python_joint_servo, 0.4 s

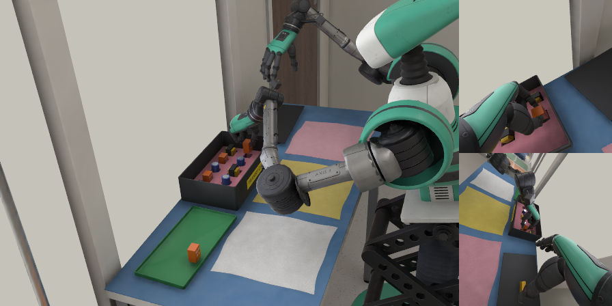R joints 71 54 -20 93 95 -103 -34, 517 -296 222, 0 0 -100, 41 91 0, 96, tips 15 -12 123, 21 106 124, 4 106 125, -13 107 122, -28 104 102. L joints 76 16 -64 97 34 -85 71, 569 -71 75, 1 -22 -97, -100 1 -1, 8, tips 15 -30 124, 15 -61 125, 7 -45 63, -10 -43 56, -22 -41 51. Torso joints 168. Base. Camera -8 1250 849, 38 -78 -49, -92 -39 -8
right.servo_j([1.240, 0.948, -0.348, 1.620, 1.661, -1.798, -0.596])
right.gripper.move(0.096)
right.move_thumb(0.015, -0.012, 0.123)
right.move_index(0.021, 0.106, 0.124)
right.move_middle(0.004, 0.106, 0.125)
right.move_ring(-0.013, 0.107, 0.122)
right.move_little(-0.028, 0.104, 0.102)
left.servo_j([1.333, 0.277, -1.110, 1.701, 0.601, -1.487, 1.232])
left.gripper.move(0.008)
left.move_thumb(0.015, -0.030, 0.124)
left.move_index(0.015, -0.061, 0.125)
left.move_middle(0.007, -0.045, 0.063)
left.move_ring(-0.010, -0.043, 0.056)
left.move_little(-0.022, -0.041, 0.051)
torso.move(0.168)
base.move(0.000, 0.000, 0.000)

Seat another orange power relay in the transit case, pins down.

left.servo_j([1.313, 0.290, -1.113, 1.716, 0.583, -1.462, 1.243])
left.gripper.move(0.000)
left.move_thumb(0.016, -0.044, 0.120)
left.move_index(0.018, -0.046, 0.120)
left.move_ring(-0.011, -0.042, 0.056)
left.move_little(-0.021, -0.041, 0.051)
